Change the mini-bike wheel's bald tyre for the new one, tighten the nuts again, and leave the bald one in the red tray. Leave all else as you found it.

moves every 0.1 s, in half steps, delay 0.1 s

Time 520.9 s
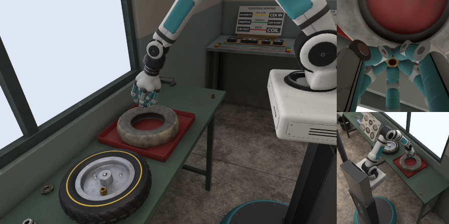C531 R462615467467594512435486425013t500485646i513495646m508512646r491512646l486495646e549482438

R462498399514436497500
R462498399513436499500
R464498400515436499500
R464498400514436497500
R464498400514434492500t500508496i490503495m491491493r508490493l511505494
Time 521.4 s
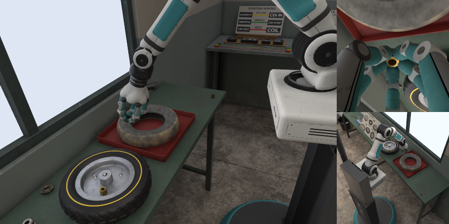C531 R451615440465593505489501401013t500485646i513495646m508512646r491512646l486495646e545484428

R462498399514434486500t500506497i492502496m492492494r507492494l509504495
R461496401512436479500
R461496401512434475500
R459498401510434474500t500507496i491503495r507491494l510505494
R460498399508434473500t500507497i492503496r506492495l509505495
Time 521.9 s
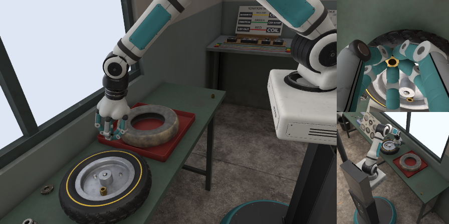C531 R440615412479598499549510413014t500485646i514495646m508512646r491512646l486495646e536492417

R463498402508434475500
R467506412505438482500t500507496i491503495r507491494
R474516430502448488500t500508495i490503494m491490492r508490492l511505493
R484530457500464494500t500509495i488504493m490489492r509488492l513505492
R495540485500478500500m490488491r509488491l514506492
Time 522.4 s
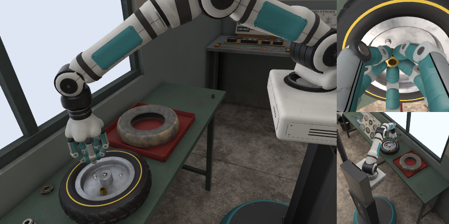C531 R431617388500600500589500454013t500485646i513495646m508512646r491512646l486495646e523512406

R501536498499490502500
R504526501t500509495
R502512501
hold
hold
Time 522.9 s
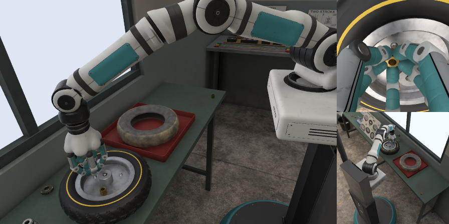C531 R430625386500600500593500464013t500486646i513495646m508512646r491512646l486495646e521519404

hold
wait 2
R505496504
hold
R503498503
hold
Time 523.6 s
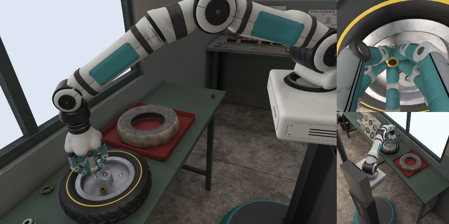C531 R430625386500600500593500464013t500486646i513495646m508512646r491512646l486495646e521518404

hold
R503502503
R504506506
R504508506
R503506503
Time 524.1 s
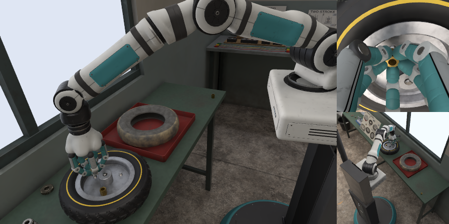C531 R430626386500600500593500464013t500486646i513495646m508512646r491512646l486495646e521519405

R502506501
R502504501
R502502501
R502502501
R502500501500510500500
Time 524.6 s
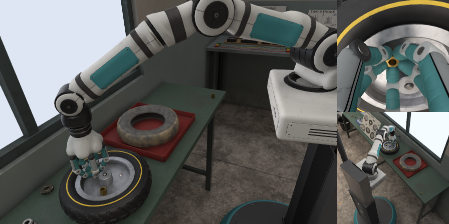C531 R430628386500600500593500464013t500486646i513495646m508512646r491512646l486495646e520520405

R502500501500520500500
R502500501500524500500
R502500501500522500500
R502498501500514500500
R502494501
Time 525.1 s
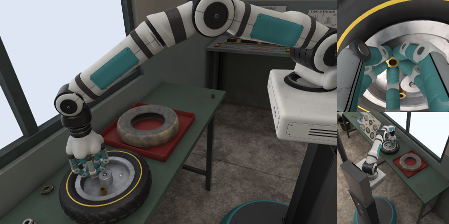C531 R430628386501600500586500449013t500486646i513495646m509512646r491512646l486496646e520520405

R502492501m488489491l513505491
R502490501
hold
hold
Rt500505498i494502497m494494496r505494497l507503497
R502488501t500501500i499500500m500499500r501500500l501500500
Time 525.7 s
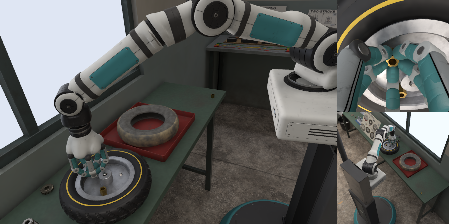C531 R430628386501600500585499448013t500486646i514495646m508512646r491512646l486495646e520520405

Rt500499500i501500500m500501500r500501500l499500500
R502488501m500500499r500500499
R504490501t500499499i501500499m500500499r499500499l499500499
R504490501
R503490503t500499500m501501500l499499500
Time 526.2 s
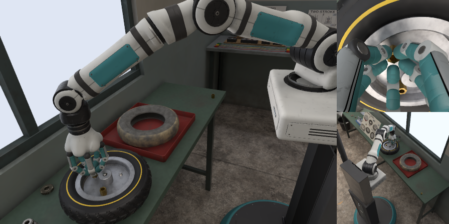C531 R430626386500600500585500448016t500484646i515495646m509513646r491513646l485495646e521519405

R503490503t500498501i502500501m501501500l498499501
R504492501m501501500r499501501
hold
hold
hold
R504498501499472502500t500503500i497501500m498497500r502497500l503501500
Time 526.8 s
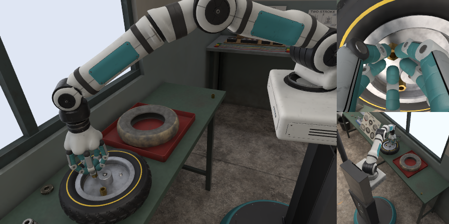C531 R430624386501600500585500448019t500482646i517495647m510514647r489514647l483494646e521518405

R502498501499442502500t500505500i495501500m497496500r503496500l504502500
R502498501500430500500t500505500r503496500
R502500501500434500500t500502499i497501499m498498499r502498499l502501499
R504498501500458500500t500505497i492503496m495494496r505493496l507502496
R504498501t500499500i499500500m500499500r501499500l500499500
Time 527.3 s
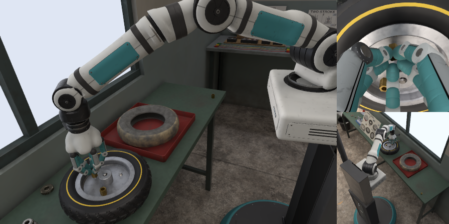C531 R430625386500600500600500491011t500487646i513496647m508511647r492511647l487496646e521518405

Rt500503499i495502498m497496498r503495498l505501498
Ri497501498m498497498r502497498l502501499
Rt500503499m498497498
R502508501i497501498l502501499
R504516501500508500500
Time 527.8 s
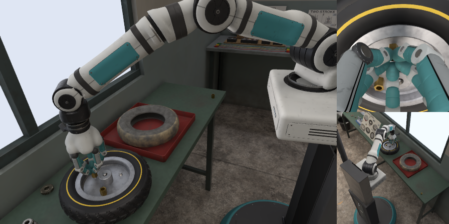C531 R430625386500600500600500497006t500489646i511496646m507509645r493509646l489496645e521518405

R504512501500544500500
R504510500500584500500
R504510500500604500500
R504510500500608500500
R504510500500608500500
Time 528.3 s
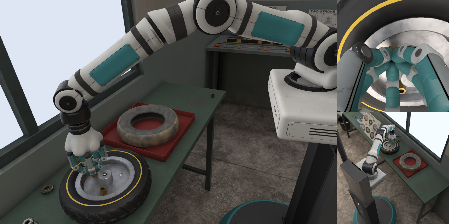C531 R430626386500600500581501441007t500489646i510497644m507509646r493509646l489496645e521519404

R504510500498608499500
R504510500498610499500
R504510500500610500500m498497498l503501498
R504510500500608500500t500506497i492503496m494492495r506492495l509503495
R504510500500608500500t500509495i488505493m492489492r509489492l513504492
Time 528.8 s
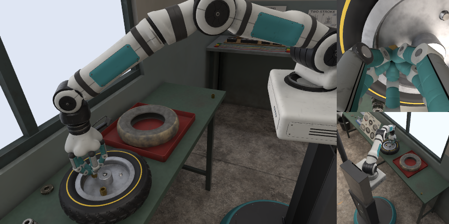C531 R430626386500600501495501400006t500489646i509496644m507509645r493509645l489496645e520520404

R504508500500610500500r508489492
R504508500500610500500
R504508500500608500500
R504508500500608500500
R504508500499610502500
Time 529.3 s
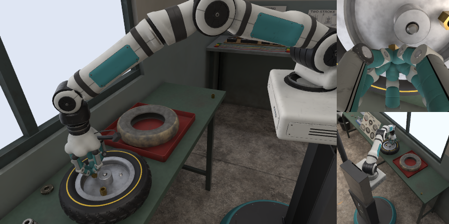C531 R430626386500600501414501450004t500490645i508497644m506508645r494508645l490496645e520520404

R505508498499610502500
R505508498498608499500
R505508498498608499500
R503508497500610500500
R503508497500610500500
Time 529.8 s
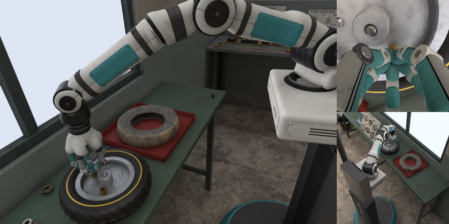C531 R430626387500600500411500545004t500490645i508498644m506509645r494508645l490496645e520520405

R503508497499608502500
R503508497499608502500
R503508497500608500500
R501508498500608500500
R501508498499610502500
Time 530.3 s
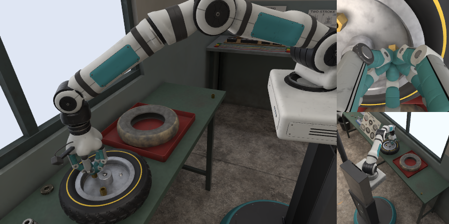C531 R430626387501600500489500599004t500490645i508498644m506509645r494508645l490496645e520520404

R501506498499610502500
R501506498499608502500
R501506498499608502500
R501506498499608502500
R500500500500582500500
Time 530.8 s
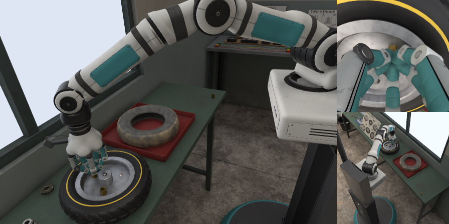C531 R430626386500600500570500571005t500490645i508498644m506509645r494508645l490497645e521519404

R502492501500540500500
R502488501499484502500
R502488501499432502500
R502492501500402500500i490503494m493490493r507490493l510503494
R504498501500392500500i489503493m493489492r507490492l511504493
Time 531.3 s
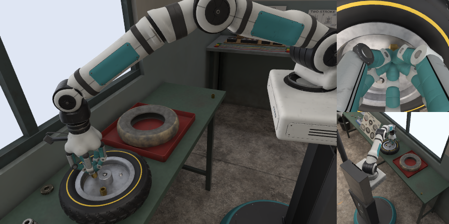C531 R430625386500600500573500568004t500490645i508498644m506509645r494508645l491497644e521518404

R504498501498392499500
R504498501498392499500
R501498503500392500500
R501498503500392500500
R502496501500394500500t500503498i495501498m496495497r503495497l505502497
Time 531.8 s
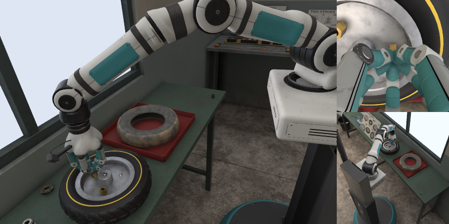C531 R430625386500600500483500598004t500490645i508497644m506508645r495507645l491497644e521518404

R504498501500394500500t500500499i500501500m498498499r501499500l500501500
R504498501498392499500t500500499r502499499
R504498501498392499500t500501499
R502498501500394500500m497497498
R502498501500394500500
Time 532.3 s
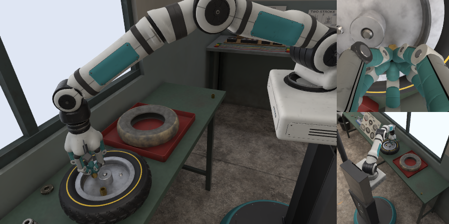C531 R430625386500600500408500539007t500488645i510497645m507509646r494509646l489496645e521518405

R502498501500392500500
R503496503500392500500
R504496501500392500500l502501499
R504498501498392499500
R502498501498394499500
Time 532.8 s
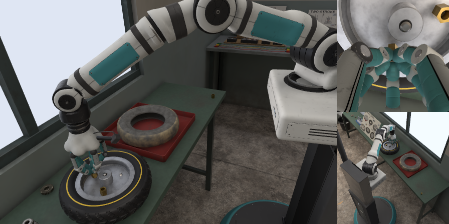C531 R430625386500600500417500444007t500488645i510497645m507510646r494509646l489496645e521518404

R502498501500394500500
R504498501499392502500
R504498501500392500500
R501496503500394500500
R502498501500392500500
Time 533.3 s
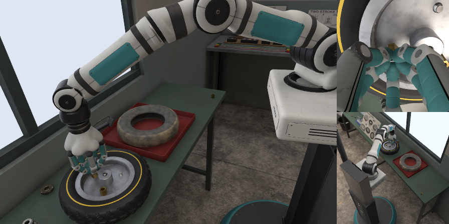C531 R430625386500600500501500400007t500488645i510497645m507510646r494509646l489496645e521518405

R504498501500392500500
R504498501500392500500
R502496501499394502500
R502496501499394502500
R504496501500392500500
